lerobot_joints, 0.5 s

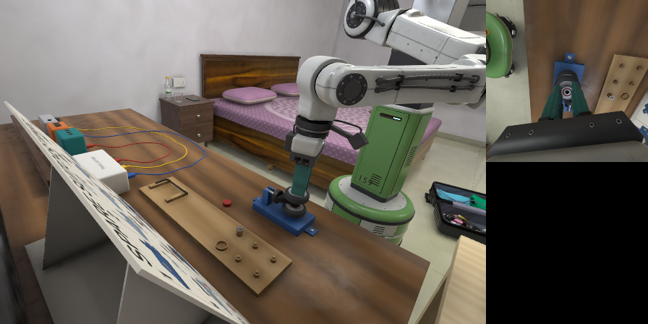R joints -80 75 99 105 -73 -86 34, 711 168 96, 1 0 -100, 88 48 0, 21. Torso joints 417. Camera 1093 461 370, -54 -72 -44, -82 57 7
{"j1.pos": -79.6, "j2.pos": 74.6, "j3.pos": 98.5, "j4.pos": 105.0, "j5.pos": -72.9, "j6.pos": -85.5, "j7.pos": 34.4, "grip.pos": 22, "t1.pos": 416.7}

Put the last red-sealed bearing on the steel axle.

{"j1.pos": -79.6, "j2.pos": 74.3, "j3.pos": 98.8, "j4.pos": 104.7, "j5.pos": -72.6, "j6.pos": -85.3, "j7.pos": 34.6, "grip.pos": 38, "t1.pos": 416.7}
